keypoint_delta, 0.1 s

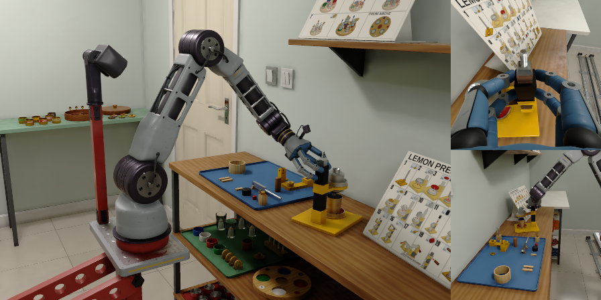R 314 438 1357, 61 53 -59, -69 0 -72, 25, tips 19 -21 146, 18 20 146, -18 20 146, -18 -21 146. Base. Camera 1449, 0 26 96, 100 -1 0

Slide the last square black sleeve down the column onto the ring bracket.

R500501500497500497503500504t500500500i500500500m500500500r500500500 B500500500
